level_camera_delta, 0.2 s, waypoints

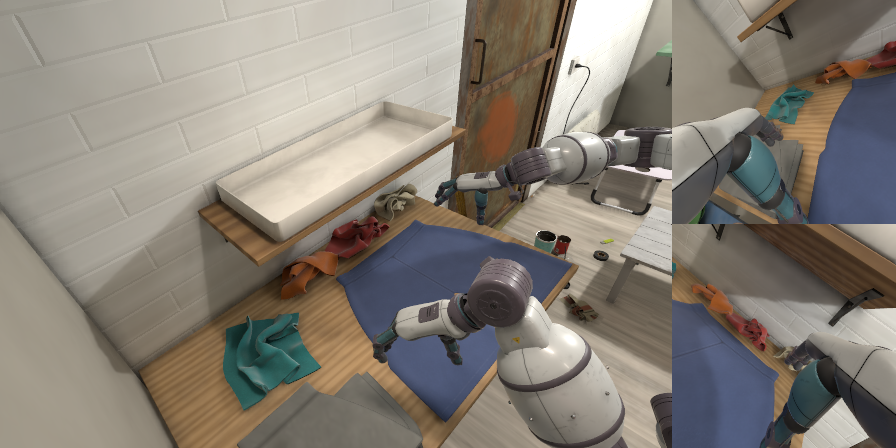R 314 732 961, -21 97 15, -81 -26 52, 119, tips 21 -14 152, 30 130 154, 6 130 154. L 94 679 431, 0 100 0, 98 0 -21, 119, tips 21 13 152, 30 -130 154, 6 -130 154. Base. Camera 844, -7 61 79, 99 11 0

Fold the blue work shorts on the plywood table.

R477498484502503504500t500500500i500500500m500500500 L500500500500500500500i500500500m500500500 B500500500
